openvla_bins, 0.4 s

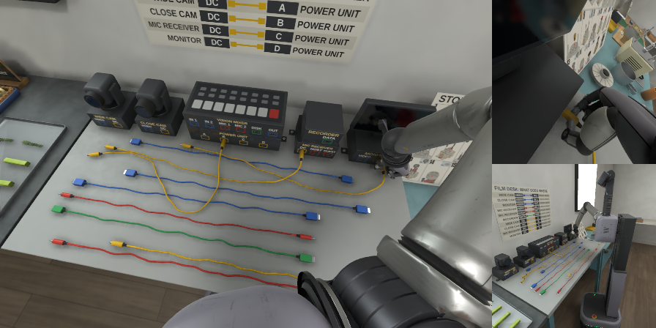R 427 20 698, -17 33 93, 96 25 9, 1, tips 13 29 90, 15 48 92, 6 38 53, -8 36 48. Base. Head -10 59. Camera 622, 0 -52 -86

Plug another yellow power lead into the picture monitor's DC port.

122 123 132 128 128 128 0 128 128 128 128 128 127 128 128 128 128 129 127 128 128 128 128 128
